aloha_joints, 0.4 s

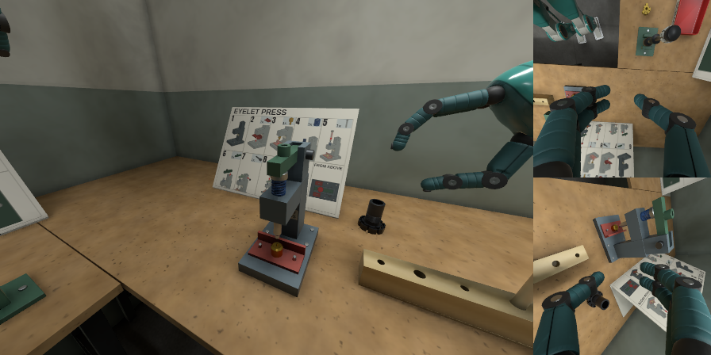R joints 61 80 -43 117 110 -47 -22, 466 -145 206, 17 72 -67, 41 57 71, 49, tips 0 -34 146, 12 33 147, -12 32 147. L joints 88 107 -43 128 118 -98 -55, 337 328 338, 1 -2 -100, 25 97 -1, 33, tips 0 25 145, 12 -24 147, -12 -25 147. Torso joints 432. Base. Head 11 23. Camera 194 18 281, 90 17 -39, 19 -98 0
[1.541, 1.864, -0.745, 2.230, 2.067, -1.704, -0.958, 0.26, 0.000, 0.025, 0.145, 0.012, -0.024, 0.147, -0.012, -0.025, 0.147, 1.060, 1.399, -0.747, 2.042, 1.925, -0.823, -0.385, 0.39, 0.000, -0.034, 0.146, 0.012, 0.033, 0.147, -0.012, 0.032, 0.147, 0.432, 0.000, 0.000, 0.000, 0.191, 0.401]

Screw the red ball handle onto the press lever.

[1.544, 1.865, -0.743, 2.230, 2.069, -1.706, -0.957, 0.26, 0.000, 0.026, 0.145, 0.012, -0.024, 0.146, -0.012, -0.025, 0.147, 1.192, 1.466, -0.762, 2.103, 1.813, -1.136, -0.879, 0.39, 0.000, -0.033, 0.146, 0.012, 0.032, 0.147, -0.012, 0.032, 0.147, 0.431, 0.000, 0.000, 0.000, 0.191, 0.401]
